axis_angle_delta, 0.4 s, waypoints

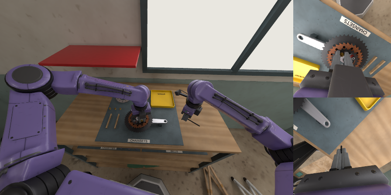R 470 -129 124, 0 0 -100, 89 -45 0, 4. L 426 114 89, 0 0 -100, -44 90 0, 16. Base. Head 13 46. Camera 129 18 598, 68 15 -72, 22 -98 0

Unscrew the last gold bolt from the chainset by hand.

right position: 0.0 0.0 0.0; gripper: 0.0
left position: 0.0 0.0 0.0; rotation: 0.00 0.00 -1.00 54.2
base: 0.0 0.0 0.0
head: -0.1 0.0
